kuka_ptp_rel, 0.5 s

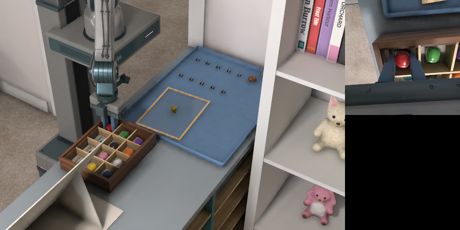R joints 43 38 -8 111 10 31 30, 365 -365 38, 0 0 -100, 100 2 0, 24. Torso joints 493. Base. Camera 1302 -1418 1291, -42 63 -65, 84 55 0

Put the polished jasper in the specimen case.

PTP_REL {A1 0.10, A2 0.95, A3 0.12, A4 -0.17, A5 0.17, A6 -0.73, A7 -0.15}
GRIP(34.2)
